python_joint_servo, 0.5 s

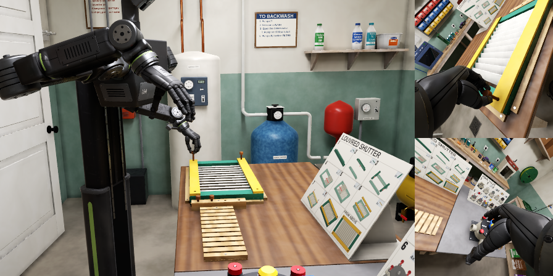R joints 121 105 -105 123 -100 72 -161, 399 -440 414, 0 0 -100, 100 0 0, 81, tips 13 -10 103, 18 89 104, 3 90 105, -11 90 102, -24 88 86. L joints -63 5 45 117 81 -48 -66, 109 417 95, 4 1 -100, -99 13 -4, 10, tips 13 -27 105, 20 -50 105, 5 -51 105, -8 -36 47, -18 -35 43. Torso joints 900. Base. Camera 747 -1185 539, -32 92 -21, 94 33 -2
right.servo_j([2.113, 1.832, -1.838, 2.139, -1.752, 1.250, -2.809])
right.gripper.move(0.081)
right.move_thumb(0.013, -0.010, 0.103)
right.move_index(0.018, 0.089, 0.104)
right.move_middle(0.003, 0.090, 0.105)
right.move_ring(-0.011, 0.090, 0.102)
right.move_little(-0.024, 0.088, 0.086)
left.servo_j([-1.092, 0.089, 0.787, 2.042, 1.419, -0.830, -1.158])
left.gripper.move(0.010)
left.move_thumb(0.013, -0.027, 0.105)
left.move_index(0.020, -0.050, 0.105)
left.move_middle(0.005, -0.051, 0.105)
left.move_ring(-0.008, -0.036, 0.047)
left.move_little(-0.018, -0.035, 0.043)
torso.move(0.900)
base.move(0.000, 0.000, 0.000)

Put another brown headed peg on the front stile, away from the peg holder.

left.servo_j([-1.068, 0.090, 0.766, 1.999, 1.416, -0.817, -1.189])
left.gripper.move(0.000)
left.move_thumb(0.014, -0.041, 0.101)
left.move_index(0.019, -0.043, 0.104)
left.move_middle(0.005, -0.045, 0.103)
left.move_ring(-0.008, -0.035, 0.048)
